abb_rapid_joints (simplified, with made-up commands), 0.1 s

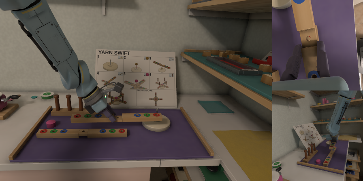R joints 11 29 -14 122 125 -34 131, 456 -271 97, 2 -59 -80, -100 -4 0, 29. Torso joints 520. Camera -78 -294 418, 92 -9 -38, -8 -100 5
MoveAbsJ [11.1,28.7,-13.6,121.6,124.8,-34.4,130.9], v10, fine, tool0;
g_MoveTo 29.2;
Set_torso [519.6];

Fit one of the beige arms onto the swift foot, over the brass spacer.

MoveAbsJ [17.2,30.5,-11.5,114.1,128.9,-34.5,121.1], v300, fine, tool0;
g_MoveTo 17.8;
